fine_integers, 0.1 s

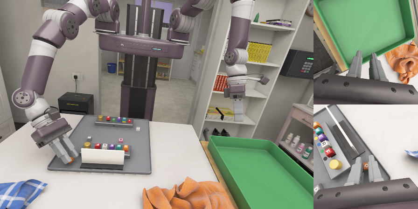R 561 -200 32, 29 61 -74, 90 -43 0, 17. L 478 381 184, 37 16 -92, 81 -54 23, 21. Base. Camera 1004 2 433, -91 11 -39, 7 99 13
56104,-19966,3229,-22103,-13933,-8632,1694,47810,38084,18435,26513,14847,6307,2121,0,0,0

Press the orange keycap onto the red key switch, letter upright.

55572,-19630,6681,-22020,-14013,-8577,0,47788,38098,18441,26510,14846,6307,2121,10,-14,-2
